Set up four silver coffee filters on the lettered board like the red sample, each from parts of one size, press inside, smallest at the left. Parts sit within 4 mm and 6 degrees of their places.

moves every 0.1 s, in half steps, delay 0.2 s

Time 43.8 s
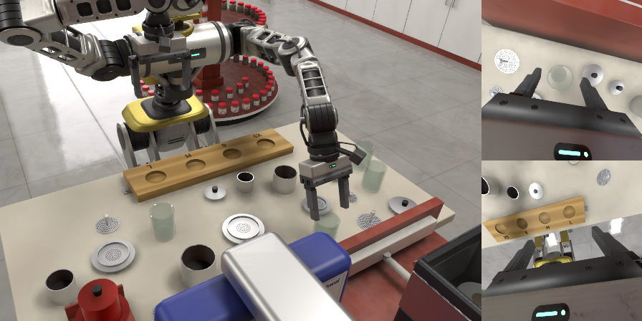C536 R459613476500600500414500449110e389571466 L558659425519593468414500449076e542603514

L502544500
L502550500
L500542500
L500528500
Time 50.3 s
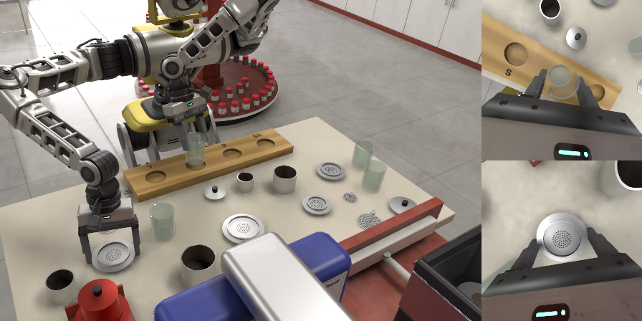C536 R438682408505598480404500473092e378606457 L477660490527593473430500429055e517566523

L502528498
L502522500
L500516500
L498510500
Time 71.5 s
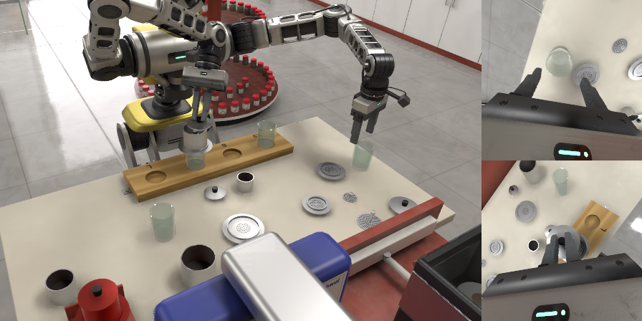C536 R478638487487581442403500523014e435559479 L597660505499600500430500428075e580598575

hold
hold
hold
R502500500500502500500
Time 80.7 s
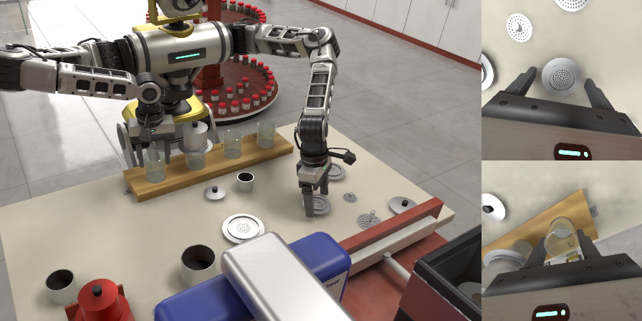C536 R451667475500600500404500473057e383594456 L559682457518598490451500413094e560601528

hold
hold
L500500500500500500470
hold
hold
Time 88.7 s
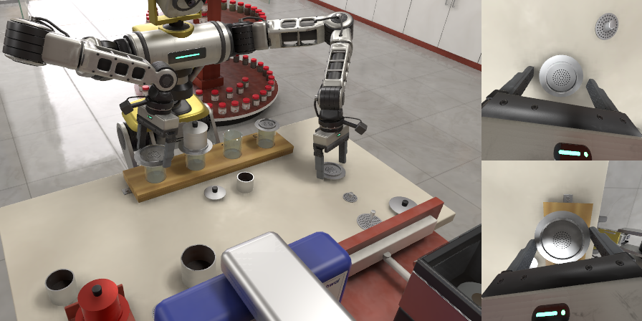C536 R450661474485598485428500570101e396580458 L575682495515598486430500428103e580603569

R500500500
hold
R500500500500500500510 L500500500500500500470
hold
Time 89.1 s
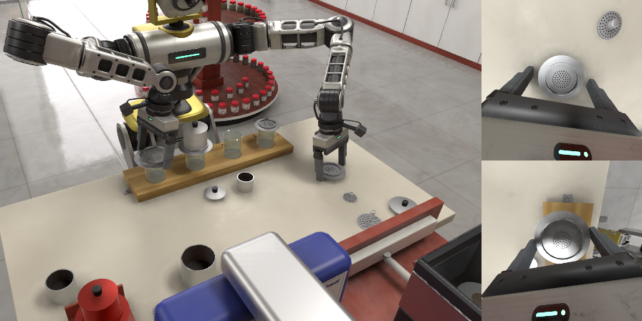C536 R450662474485598485428500570101e396579458 L575683495515598486430500428103e581604569

hold
hold
R500498500 L500496500500500500490
R500484500 L498484500500500500490
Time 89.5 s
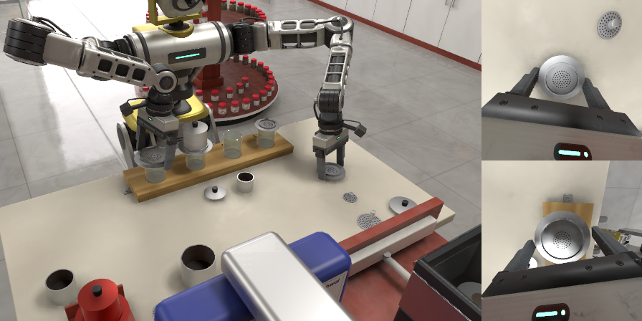C536 R450662474485598485428500570110e396579458 L575683495515598486430500428082e581604569

R503468496 L492468501
R512458476502492500500 L479452503
R522458451502482498481 L465442505
R531470430502472498500 L448440508
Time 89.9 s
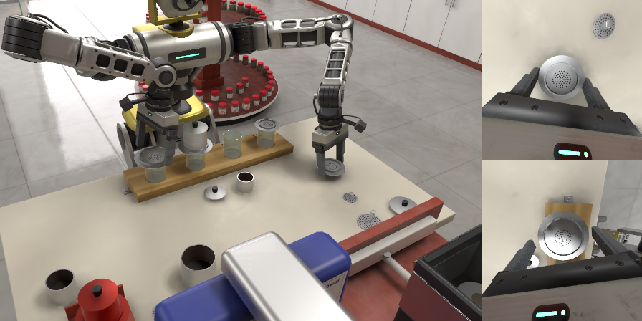C536 R451655472486598485427500568110e394578460 L573676495515598485430500428082e580602570

R539484417502468498500e505510493 L438440509
R542494411502466498500e514512490 L430444510
R542500411502466498500e518516487 L424448511
R542506413502466498500e525520484 L419456512
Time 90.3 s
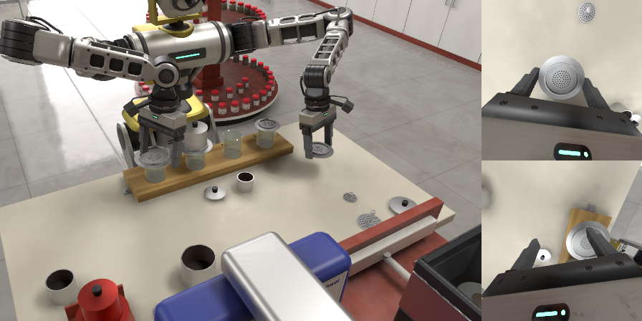C536 R459651455491598485413499549091e394581458 L560663497515598485430500428082e579596570

R542510413502464498500e529520484 L417462512
R542512411502464498500e533522483 L415468513e482464469
R542516411502466498500e539524484 L413474513e477462462
R542518413500466498500 L411480513e474466456
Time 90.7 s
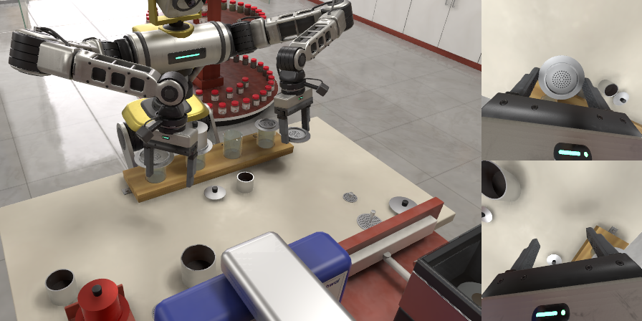C536 R468653435495599486403499525091e401585455 L541654500515598486430500428082e576589564

R542520413500466498500 L411486513e471468451
R542522413502466498500 L409494512e466470444
R542524413502466498500 L409504512e461474439
R541524419502468500500 L415514511e457480437
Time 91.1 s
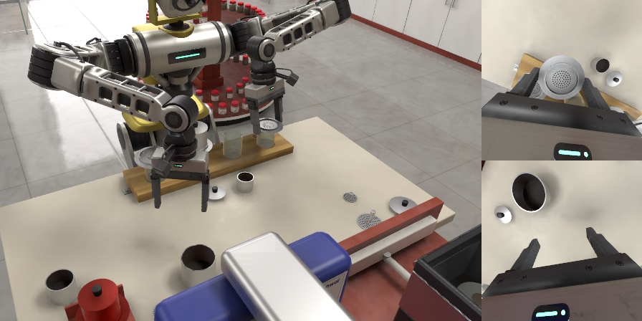C536 R477657416500599488400500499091e412592451 L521651503515598485430500428082e569581553

R537524427502470500500 L426520511
R531522440500474500500 L442524509
R523520455500482500500 L457524506
R514512476498490500500 L477516505
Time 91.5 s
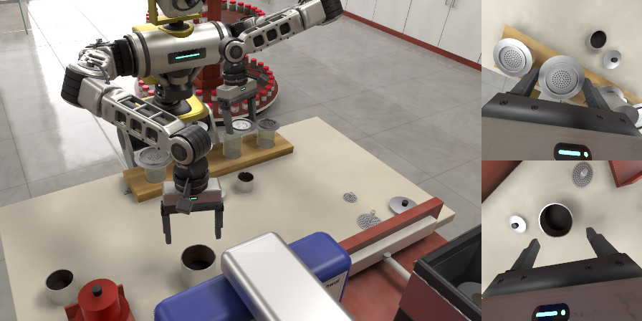C536 R484662400502600490403500477091e427601451 L505655505515598486430500428082e560578540

R505504493
L500500500
hold
hold
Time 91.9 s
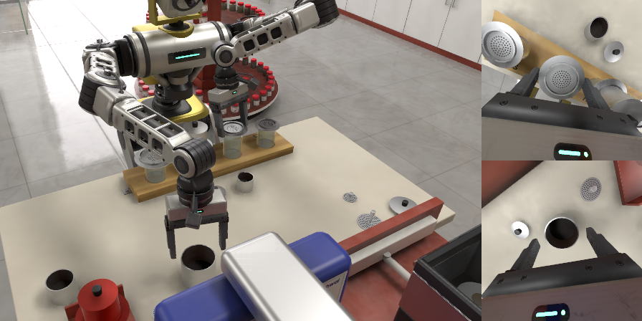C536 R486663397502599490404500473091e432603451 L502657506515598486430500428082e558579537

hold
R500520498 L500508500
R500540498 L500516500
R502546500 L500520500
R502538500 L500520500
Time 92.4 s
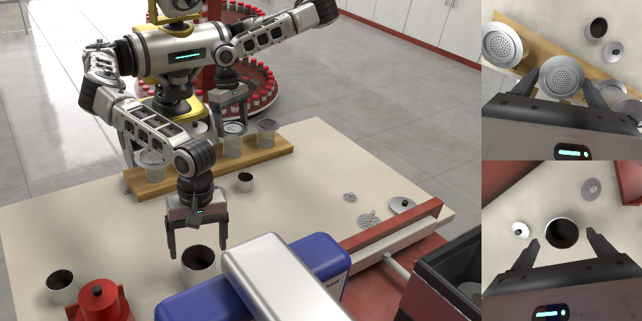C536 R486667397502599490404500473091e432606451 L502659506515598486430500428082e558579536

R500526500 L500514500
R500514500 L500506500
R500504500 L500502500
hold
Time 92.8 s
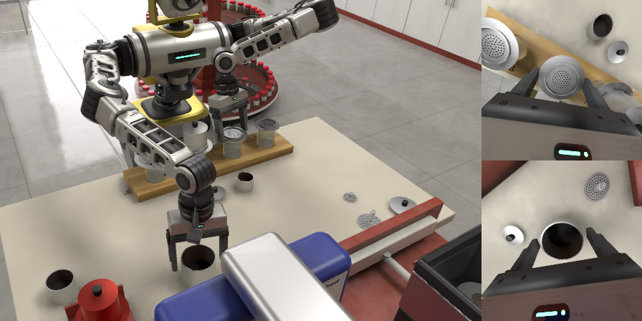C536 R486674397502599490404500473091e432609451 L502662505515598486430500428082e557581535

R500500500500500500470 L500500500500500500515
hold
hold
hold
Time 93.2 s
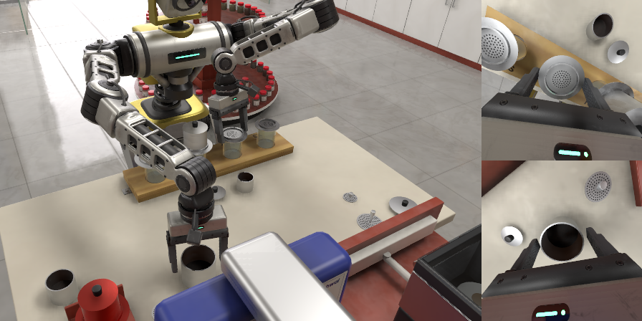C536 R486674397502599489404499473072e432609451 L502662505515598486430500428097e557581535

R500498500500500500490 L500498500
R497484504500500500490 L500490500
R497466510 L500478498500502500500
R488448523 L504466486502504502500
R482440542 L508462473503506505500
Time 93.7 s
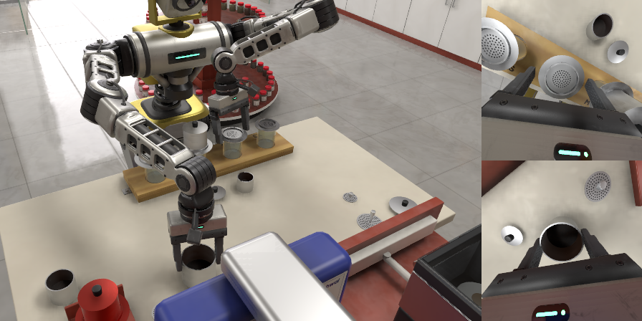C536 R486670397502599489404499473072e430606450 L502659505515598485430500429097e558580536

R473438559502500500500 L512468459505510505500e508498511
R467440572 L514476448507512505466
R462446579 L517488442509512507500
R461454583e429458513 L517500442509514507500
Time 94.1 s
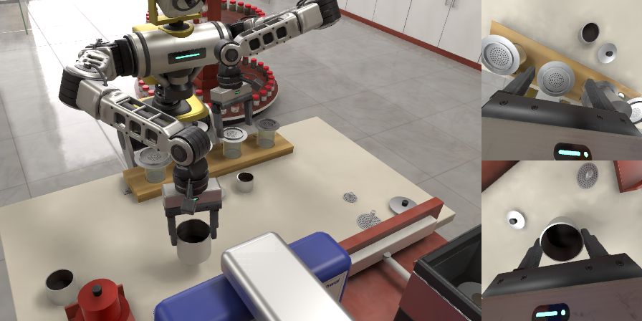C536 R481658407503599489404500473072e416595450 L504653498511599488426500433095e560580538

R460460587e435462516 L517514442507514507500
R460466589e437474517 L515526444507514505500
R460470591e441480517 L514536449507512505500
R458474591e444482520 L513544457505510505500
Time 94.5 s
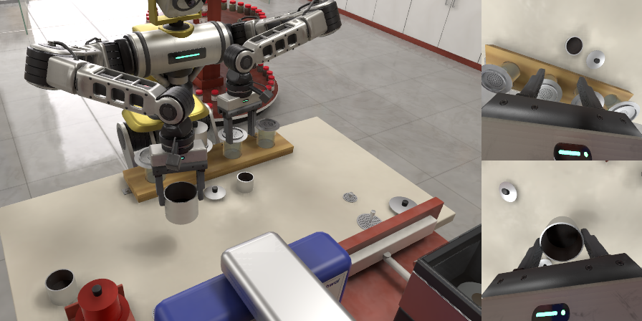C536 R473649426503599489404500473072e401588454 L508654485504600494419500441063e560587533

R458480593e446486520 L511548465504508503500
R458486593e451490519 L508546471504506503500
R458492593e459494518 L505540479504506503500
R460496593e461496518 L504532486
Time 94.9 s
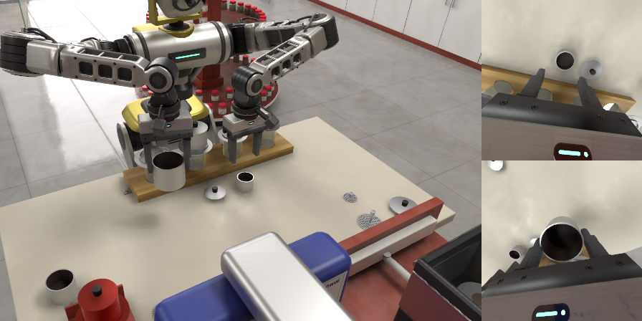C536 R464644446503599489404500473072e389584458 L511664476501600499415500447063e558594528

R460504589e465496517 L503518494
R463510581
R470514566
R478514549 L500500500
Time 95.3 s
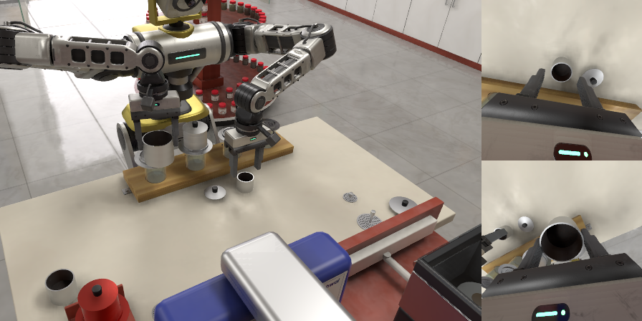C536 R454644468503599489404500473072e381584462 L511669474500600500414500449063e558597527

R488510526
hold
hold
hold
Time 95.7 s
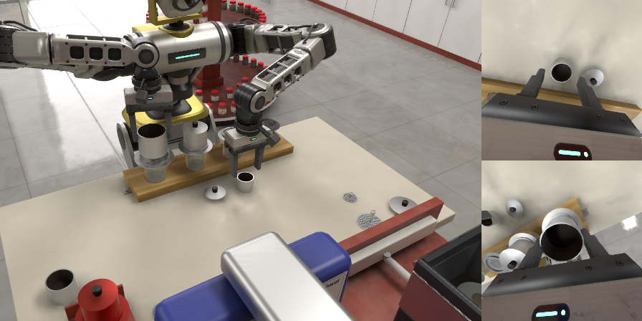C536 R451646475502599490404500473072e380584462 L511669474500600500414500449063e558597527

R502506500 L500520500
R502514500 L500538500
R502520498 L500542500
R500518500 L500536500
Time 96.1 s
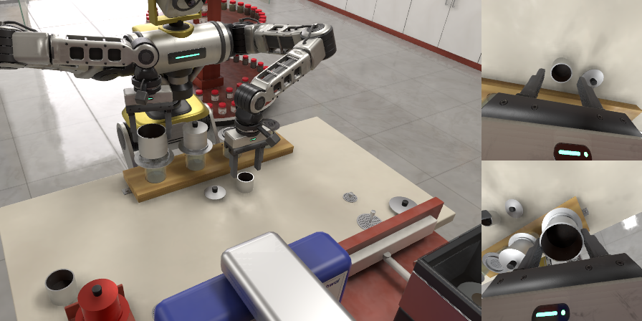C536 R451647475502599490404500473072e380585462 L511672474500600500414500449063e558599526

R500512500 L500526500
L500514500
R500502500
hold
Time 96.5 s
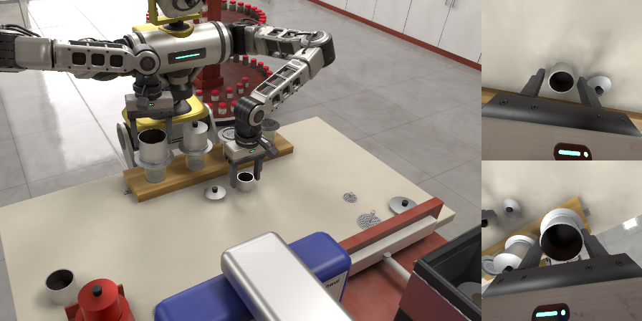C536 R451650474502599490404500473072e381586461 L511679474500600500414500449063e558602525

R500500500 L500500500
R500500500500500500514 L500500500500500500470
hold
hold
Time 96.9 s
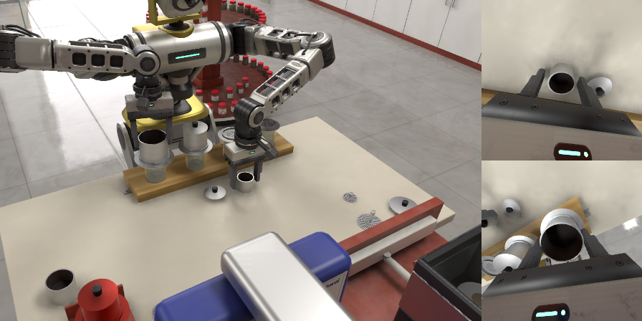C536 R451650474502599490404500473072e381586461 L511679474500600500414500449063e558603525

hold
R500498500 L500498500500500500490
R500482500 L500488500500500500490
R500462498 L502474502
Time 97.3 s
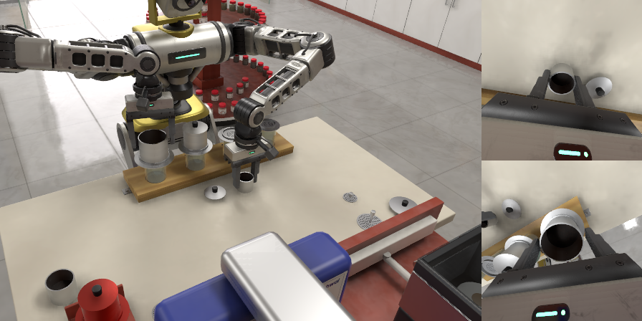C536 R451650474502599490404499473086e381586461 L511679474500600500414500449044e558603525

R496444489e485484516 L503458507
R490438472502502500500e477488519 L504446511500498500500
R478454442502506500500 L505438517
R469478414502508500487 L509436524500496500500
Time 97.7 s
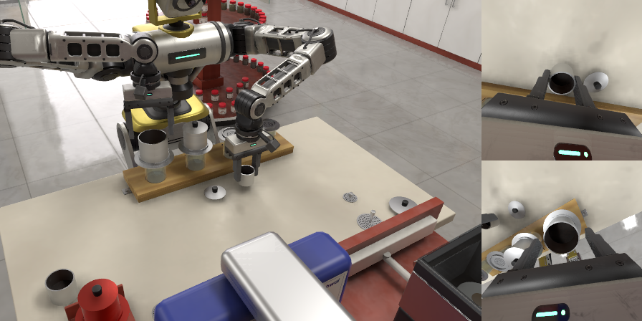C536 R450639471503599490404500474086e378583464 L512671475500600500414500448044e559598527

R464498402504508501500 L509438532500494500500e513460532
R465512400504508503500 L514442541502494500500
R465522400502508502500 L517450547502492500500
R465528400502508502500 L518458553500492500500
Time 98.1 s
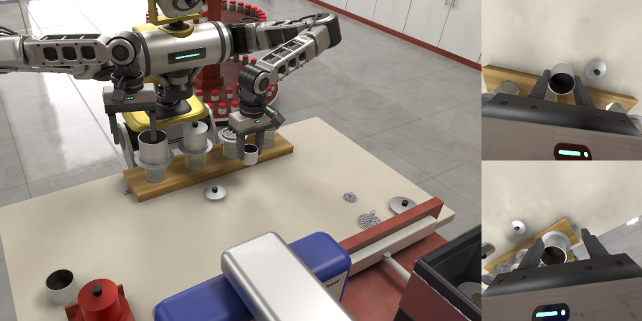C536 R443637451502600493402500479073e371591465 L514657482500600500416500445044e562590535

R464532402502508500500e499516496 L519466560500490500500
R466534402502508500500 L523472564502490500500
R466536402500508502500 L522482566502490500500
R466542404500508502500 L522490566502490500500
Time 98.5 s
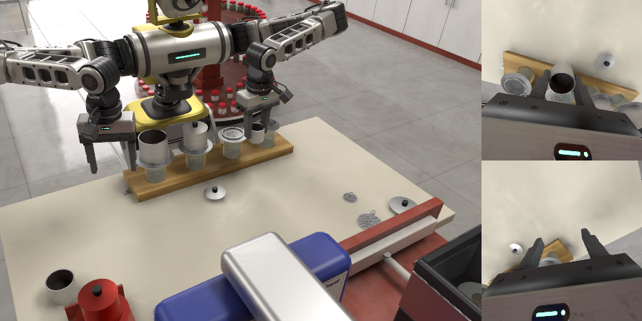C536 R434645427501600496401500486073e370595464 L519648497500600499421499439044e569586547

R468544406502508500500 L524496568502488500500
R468544406502508500500 L524502568500488500500e520504566
R468546406500508500500 L523510564500490500500e518506566
R470548406500508500500 L520514558502492500500
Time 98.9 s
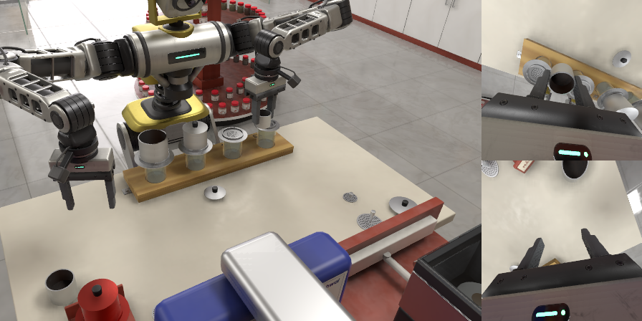C536 R427653409500600498400500492073e375598460 L524648510500600499426499433044e574587562

R473550413500506502500 L515516545502492500500
R476548421500506502500 L511516532
R480540434500506500500 L505510517
R485532451500504500500
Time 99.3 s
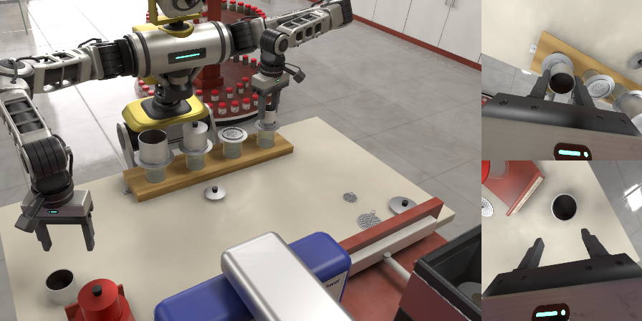C536 R420664388500600500400500498073e386602453 L528652521500600500430500429044e578590572

R494518473 L500500500
L500500500500498500500
hold
hold
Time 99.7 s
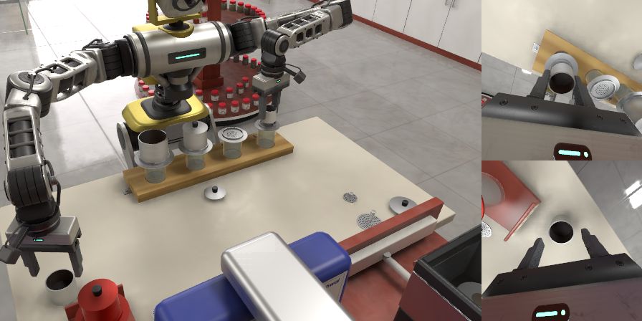C536 R419667384500600500400500499073e393606451 L528652521500600500430500429044e578591573

R500522498 L500506500
R500542498 L500514502
R500544500 L500518502
R500536500 L500518502
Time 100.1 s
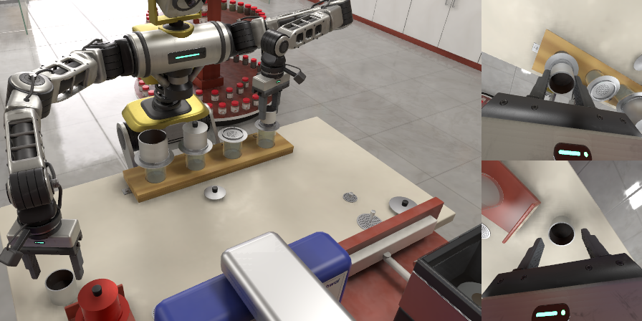C536 R419672383500600500400500499073e393608450 L528653521500600500430500428044e578591573

R500524500 L500512502
R502514500 L500506500
R502506500
hold
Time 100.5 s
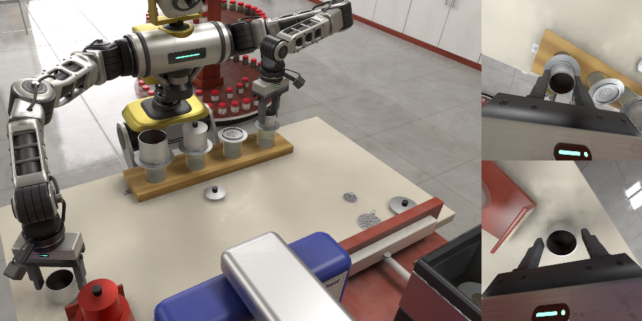C536 R419677383500600500400500499073e394610450 L528656522500600500430500428044e578593572

hold
R500500500500500500470 L500500498500500500515
hold
L500500500
hold
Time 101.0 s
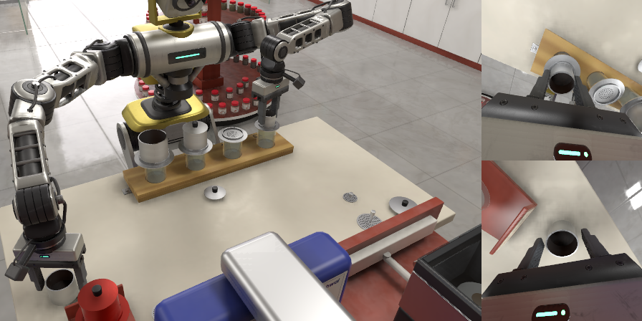C536 R419678383500600500400500499056e394610450 L528656521500600500430500428059e578593572

R500498500500500500490 L500498500
R501482504500500500490 L500486500
R506464511e489472504 L502474498
R516448525500498500500 L509462491
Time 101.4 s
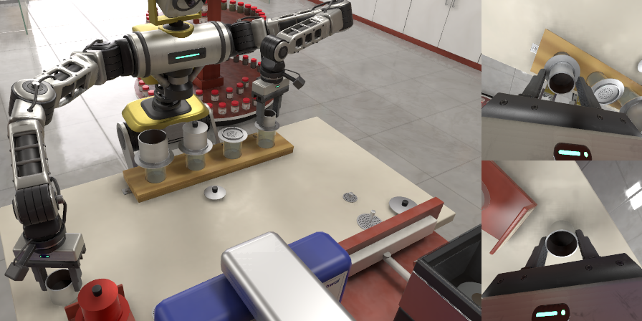C536 R419675384500600500400500499053e393609450 L528654521500600500430500428059e578592572

R528440541 L519454481
R538436556502496500500 L531456468
R546436568502496500500 L543464460500500500474e495488495
R549440574500496500500 L550476453
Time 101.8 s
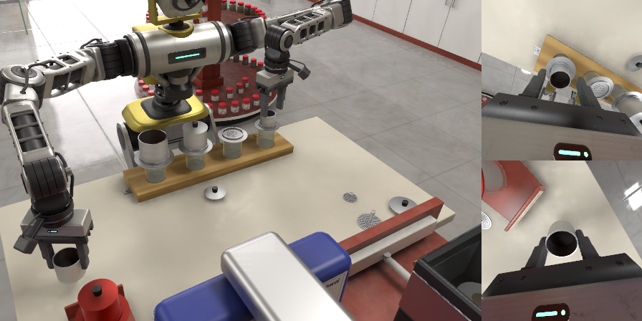C536 R425664392500600500400500497053e387601453 L532646517500600500430500428059e578590573

R551446577500496498500 L552488451
R553450579502496498500 L552502449
R554452581502494500500 L552510449500500498500
R556456581502494500500e505472507 L552516449
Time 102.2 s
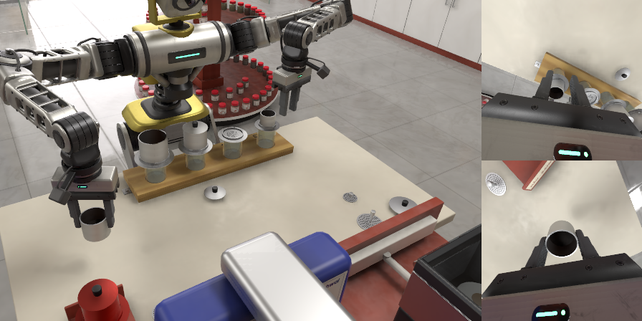C536 R437650411500600499400500493053e382595457 L544643505499600500430500428033e577590570

R558460582502496500500e511470506 L552520449
R558462584502496500500e518472503 L550524451
R558464584502494500500e520472503 L550526453
R558466586502494500500 L548530453
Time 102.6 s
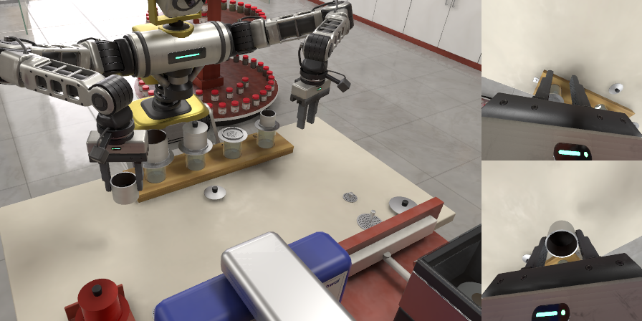C536 R448642427500600499400500490053e383589458 L554647496500600501430500428033e577592564

R560468586500494498500 L548532453e495510469
R560472586500494498500 L547534455e493510467
R560476586502494500500 L545536454
R560478586502496500500 L545540454
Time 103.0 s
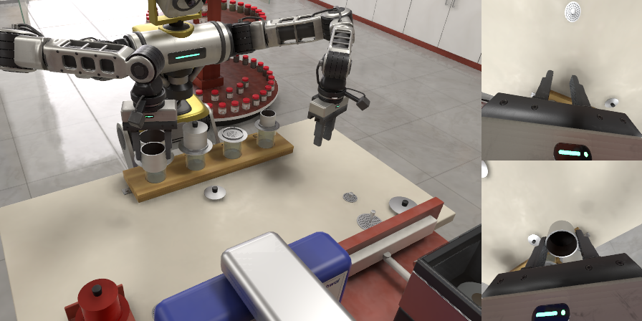C536 R461635446500600499401500485053e390583458 L565654485500600501430500428033e576595556

R560480586502496500500e554464506 L545540456
R559484588500494498500e559464511 L543542458
R559488590500494498500e565468512 L541546460
R559494588502494500500e569472515 L538546463
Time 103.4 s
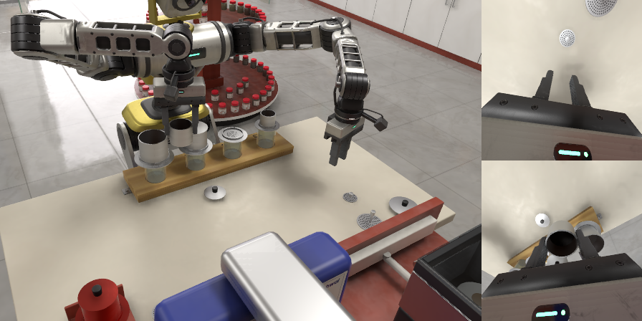C536 R475631465500600499402500482053e403575460 L575663475499600501430500428033e573601547

R559498588502494500500e574474517 L533544467
R561506588500494498500e578478522 L526538476
R560514586500494498500e579482524 L517530482
R558526584e581490527 L507516491
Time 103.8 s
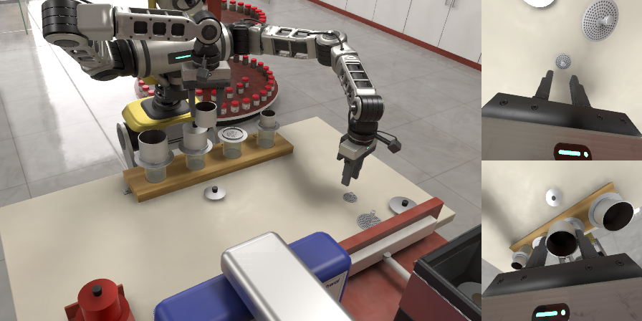C536 R488631485500600500403499477053e419569464 L582672468499600501430500428033e570607538

R554538581502496500500 L503506496
R546552568500494500500
R537562552500496498500
R520562527
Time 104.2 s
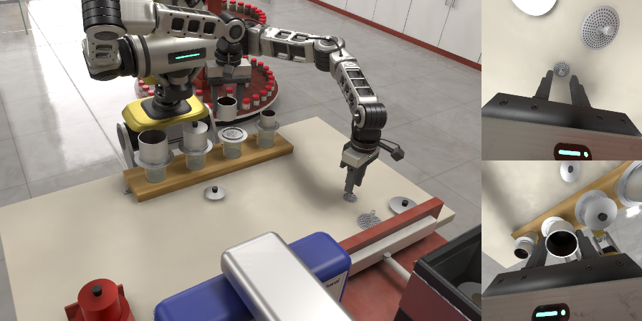C536 R501641504499600499404499473053e438568470 L583675467500600500430500428033e569609537

R505552509
R500530500
hold
hold
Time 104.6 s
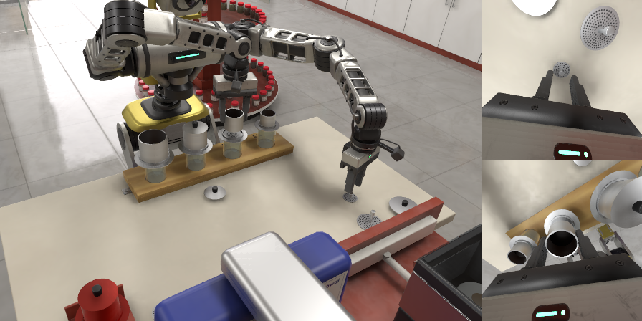C536 R502650506500600500404500473053e444572470 L583675467500600500430500428033e569609537

R498500498
L500502500
R498508500e501496504 L500512500
R498516500 L500524502
R498518500 L498528500
